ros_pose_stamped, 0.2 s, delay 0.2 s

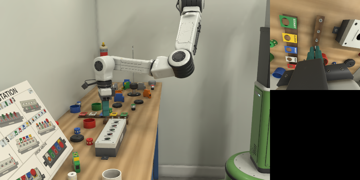R 726 218 52, 0 0 -100, -34 94 0, 7. Base. Camera 435 1451 459, 12 -97 -23, -99 -12 -3
pose: {position: {x: 0.7257, y: 0.2176, z: 0.0521}, orientation: {x: -0.174, y: 0.985, z: 0.001, w: 0.002}}
gripper: {position: 0.0074}
base: {forward: 0.0000, left: 0.0000, turn_left: 0.000}

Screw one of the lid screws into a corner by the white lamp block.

pose: {position: {x: 0.7173, y: 0.2434, z: 0.1113}, orientation: {x: -0.296, y: 0.955, z: 0.002, w: 0.001}}
gripper: {position: 0.0004}
